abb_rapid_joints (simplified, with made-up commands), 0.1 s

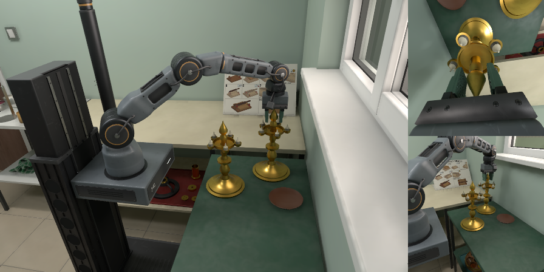R joints -28 50 56 0 75 -64, 587 279 260, -1 0 -100, -100 -3 1, 43. Torso joints 486. Base. Camera 579 -804 757, -22 85 -47, 97 22 -6
MoveAbsJ [-27.8,50.1,55.6,0.3,74.5,-64.3], v10, fine, tool0;
g_MoveTo 42.8;
Set_torso [486.4];
Set_base [0.0,0.0,0.0];

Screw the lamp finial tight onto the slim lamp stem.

MoveAbsJ [-27.8,50.2,55.5,0.2,74.7,-86.7], v10, fine, tool0;
